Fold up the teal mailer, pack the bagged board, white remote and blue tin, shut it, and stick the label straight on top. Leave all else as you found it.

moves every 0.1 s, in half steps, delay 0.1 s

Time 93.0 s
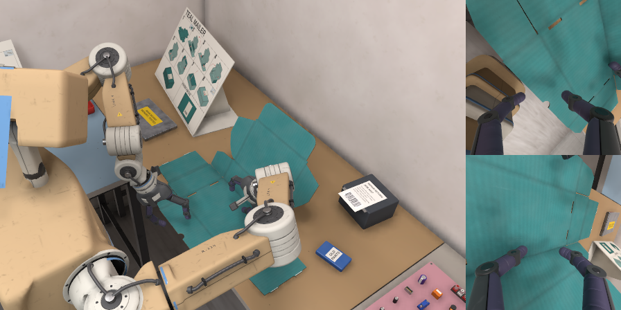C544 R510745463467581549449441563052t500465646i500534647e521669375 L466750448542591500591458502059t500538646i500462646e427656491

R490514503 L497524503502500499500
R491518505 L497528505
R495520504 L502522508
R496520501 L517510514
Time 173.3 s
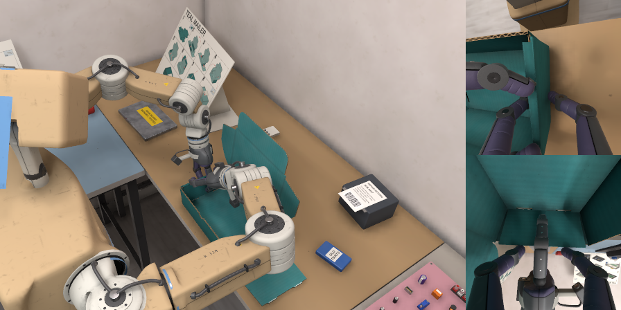C544 R486736477456561566417500444060t500461646i500538647e521677376 L487750479513597479447525581007t500515646i500491645e424669498

hold
Ri500500499
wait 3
R498500499
R498504499
R498508499
R499512498i500501501
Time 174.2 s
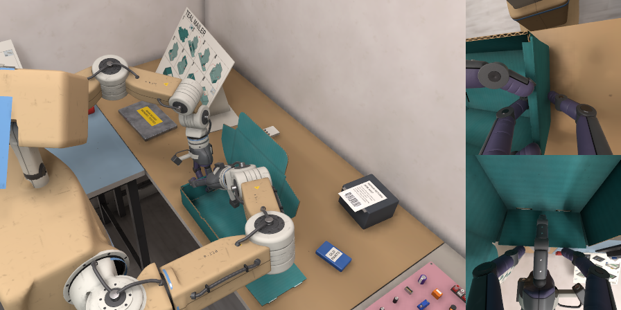C544 R486736478456561566417500444060t500461646i500537646e521677376 L487750479513597479447525581007t500515646i500491645e424669498

R499514498
R499516498t500500501 Lt500498500
Rt500500501
Ri500500502
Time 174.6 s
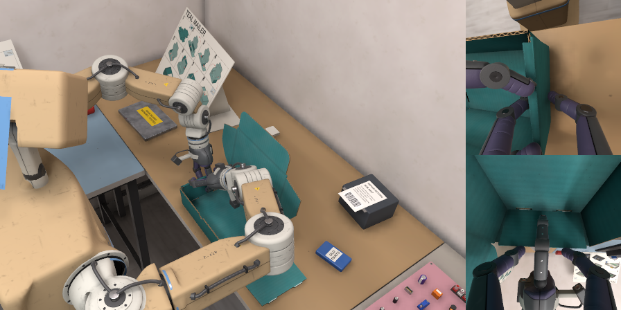C544 R486737478455560566417500444060t500462646i500538646e521678376 L487750479513597479447525581007t500515646i500491645e424669498

R498516499
hold
Li500501499
hold
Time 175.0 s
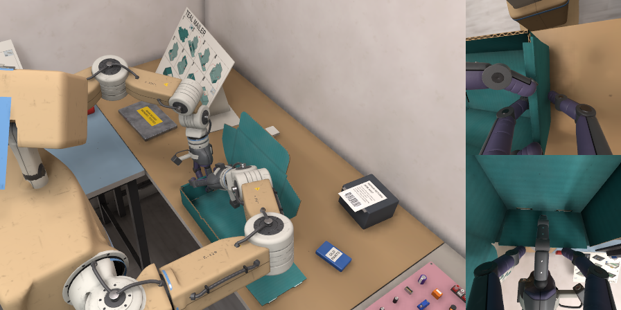C544 R486737478455560566417500444059t500462646i500538647e520678377 L487750479513597479447525581007t500515646i500491645e424669498

Lt500499499i500499500
Rt500499500 Li500501500
Lt500497499i500504499
hold
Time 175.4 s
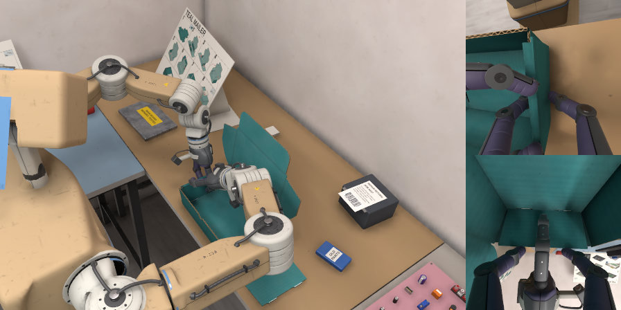C544 R486737478456560566417500444059t500462646i500538647e520678377 L487750479513597479447525581008t500515646i500490645e424669498

hold
Rt500498500
Lt500497499i500505497
R498512494i500499500 Lt500496498i500508496
R500510494
Rt500499501 Lt500495499i500509496
R501508496 Lt500494498i500511495
hold
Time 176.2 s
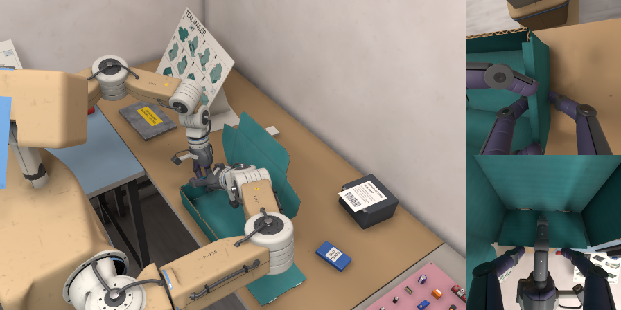C544 R486737478456560566417500444060t500461646i500537647e520678377 L487750479513597479447525581006t500514646i500492645e424669498

hold
hold
Ri500501500
hold
hold
Rt500499500
Lt500495499i500510496
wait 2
Li500509496
Lt500496498i500507496
R501512496 Li500506497
R501514496 Lt500497499
R500518494t500499500 Li500507497
R500520494 Lt500496499i500508496
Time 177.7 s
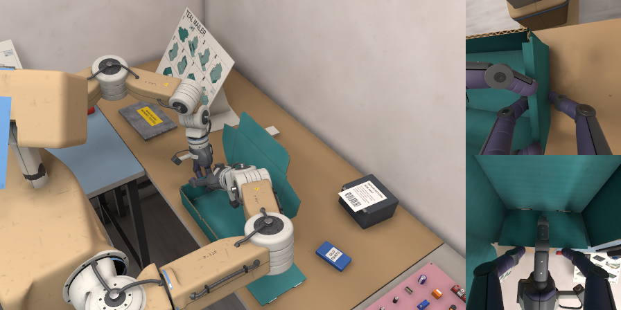C544 R486737478456560567417500444060t500462646i500538646e520678377 L487750479513597479447525581006t500514646i500491645e424669498

hold
hold
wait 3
R500510494
R501500491
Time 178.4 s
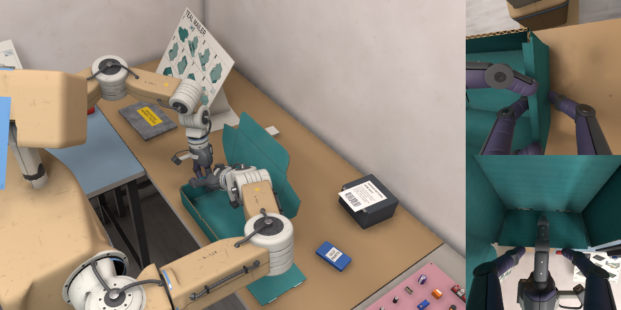C544 R486737478455560567417500444060t500462646i500538646e521678376 L487750479513597479447525581006t500514646i500492645e424669498

R503494491
R503490491
R503490491
R500494494
